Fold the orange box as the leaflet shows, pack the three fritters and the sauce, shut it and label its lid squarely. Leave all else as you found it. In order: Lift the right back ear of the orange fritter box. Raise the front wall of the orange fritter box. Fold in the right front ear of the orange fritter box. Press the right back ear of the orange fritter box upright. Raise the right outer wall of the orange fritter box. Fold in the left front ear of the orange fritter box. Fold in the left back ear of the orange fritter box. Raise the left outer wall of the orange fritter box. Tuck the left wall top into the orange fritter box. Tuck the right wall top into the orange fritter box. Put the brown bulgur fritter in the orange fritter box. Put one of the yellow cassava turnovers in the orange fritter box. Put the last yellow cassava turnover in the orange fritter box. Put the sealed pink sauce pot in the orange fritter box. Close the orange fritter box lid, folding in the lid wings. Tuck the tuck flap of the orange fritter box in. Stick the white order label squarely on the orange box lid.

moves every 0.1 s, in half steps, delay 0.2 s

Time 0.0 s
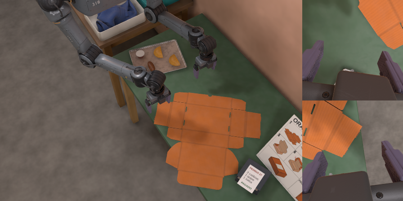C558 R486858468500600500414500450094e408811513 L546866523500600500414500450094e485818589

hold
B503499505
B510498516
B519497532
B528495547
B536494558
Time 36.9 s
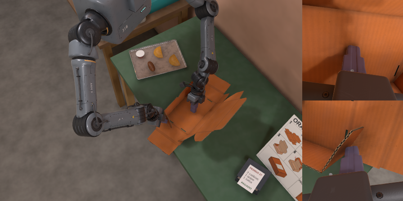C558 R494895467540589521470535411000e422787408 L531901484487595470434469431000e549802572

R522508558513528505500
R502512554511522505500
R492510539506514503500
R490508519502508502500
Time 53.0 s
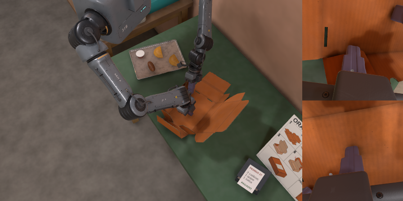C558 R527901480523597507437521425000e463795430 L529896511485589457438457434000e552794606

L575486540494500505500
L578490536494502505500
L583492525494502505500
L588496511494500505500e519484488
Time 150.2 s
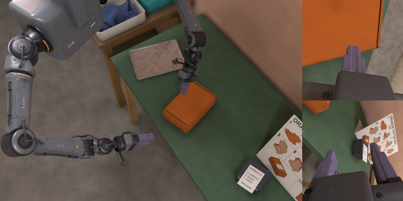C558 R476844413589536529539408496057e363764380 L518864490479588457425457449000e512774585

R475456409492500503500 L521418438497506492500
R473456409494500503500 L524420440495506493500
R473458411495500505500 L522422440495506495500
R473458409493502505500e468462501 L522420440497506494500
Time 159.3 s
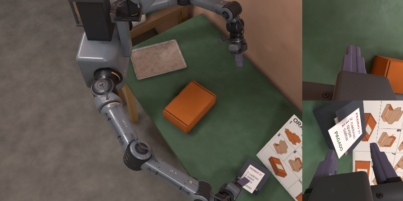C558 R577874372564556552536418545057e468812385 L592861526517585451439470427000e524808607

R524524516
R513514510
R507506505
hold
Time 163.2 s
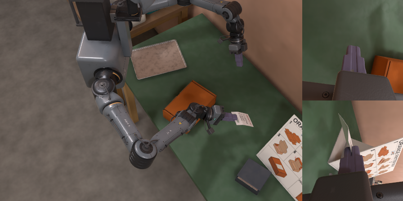C558 R578865457594535497535407509000e479815392 L592861526517586451439470427000e524808607

R497500601503526493500
R496500600503524493500
R495500595503524493500
R498498579502520494500
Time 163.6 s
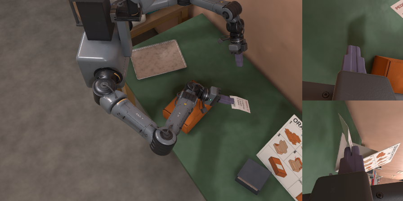C558 R578865477594530482531405502000e493823406 L593861526517586451439470427000e524808607

R499498556500514494500
R497500527
R500500506500502500500
hold
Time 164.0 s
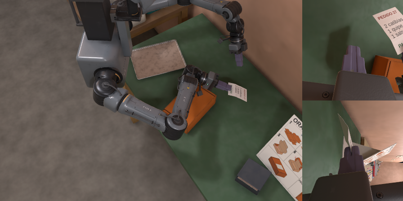C558 R577865495591525468525403496000e505830428 L593861527517586451439470427000e524808607

hold
hold
hold
B498502497
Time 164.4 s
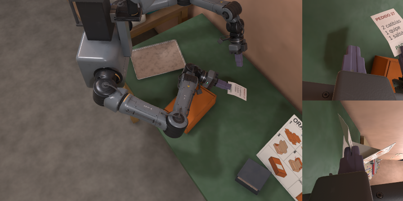C558 R577865495591526468526403496000e505831428 L592861526517585451439470427000e524808607

B493509488
B487518475
B480528462
B474536451
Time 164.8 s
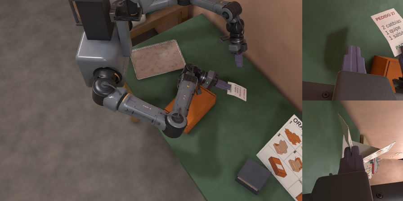C558 R575865494590525465525403495000e499831429 L591860524515585450437470428000e525808607

B470543442
B467548436
B465551432
B464553430
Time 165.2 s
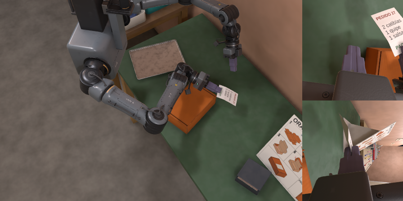C558 R559865489584526452525403491000e471831438 L580861517507585449427469439000e528808609

B465552430
B467549434
R502498498 B469545440
B473539448
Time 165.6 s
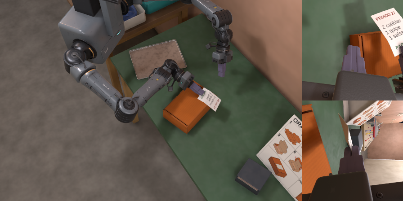C558 R539865487573526437522403486000e447831450 L565861511497586448417470454000e531808610

B478531458
B484522469
B491513481
hold
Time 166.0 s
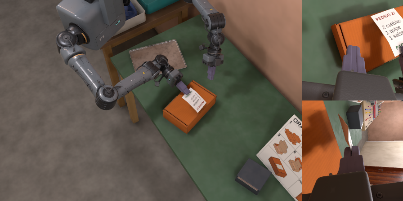C558 R521865489561526425520403483000e423831470 L550861507488586450410470469000e535808611

hold
hold
hold
hold
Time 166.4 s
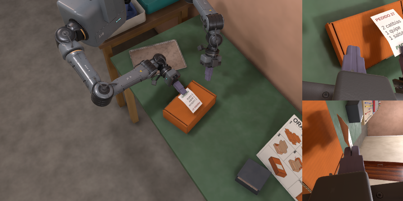C558 R519865488559526423519403482000e422831471 L549861506487585450409470471000e535808611

R492522501 L475516466
R488544500 L450530428
R484546501 L437534412500502500500
R485540507 L440534415
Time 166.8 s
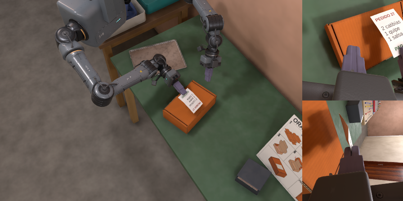C558 R518868489559526424519403482000e422830471 L546863501487586450409470471000e533809604

R490538512 L446540427
R494536509 L454546437500500500500
R493528505 L470546459
R494520503 L487544482
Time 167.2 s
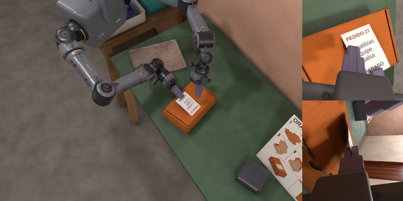C558 R515877490559525423519403483000e424830472 L533872484487586450409470472000e525813588

L499536496
R500504502500500500514 L502526500
R500500502 L500518500
R500496500 L500510500
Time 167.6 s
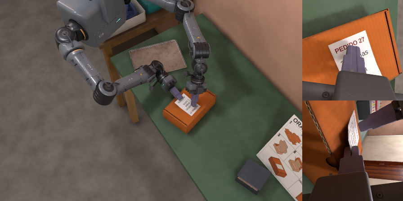C558 R515881491559525423519403483000e425831473 L530880479487586450409470472000e523817586

hold
R498498502500500500486
R496498503
R493496505
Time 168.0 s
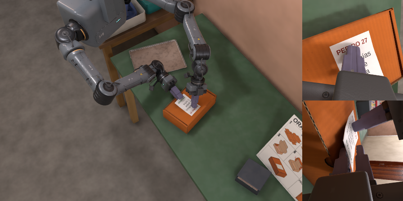C558 R515880491559525423519403483014e425831473 L530882479487586450409470472000e523818586

R482494513500500500510
R472490523500498502530 L498500500
R456482526 L493492507e508492511
R446474518503496504500 L484482515
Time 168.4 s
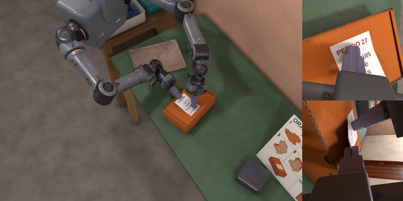C558 R512879493559525423519403483000e424830472 L530882479487586450409469472000e523818586

R446468494505490507500 L471484528
R450462469508486509500 L461494534
R449460456508484511500 L471508522
R451464454508484511500 L489518506
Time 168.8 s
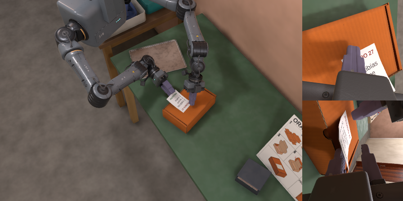C558 R501873494562530428524405481030e411828464 L525879484487586450409470472000e527818593

R461470463508488509500 L500518500
R473478472505492505500 L500508502
R487488486 L494490509500502500500
R499496496500498500500 L483478517
